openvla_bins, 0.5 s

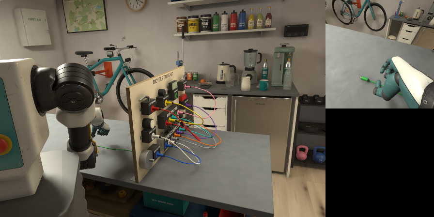R -371 154 1282, -40 80 44, 39 -29 87, 12, tips 17 28 106, 17 66 108, 7 43 74, -10 41 66, -21 39 60. Base. Camera 560, -5 -96 -29

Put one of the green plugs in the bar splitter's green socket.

95 157 153 127 129 129 31 128 128 128 128 128 128 128 128 128 128 128 128 128 128 128 128 128 128
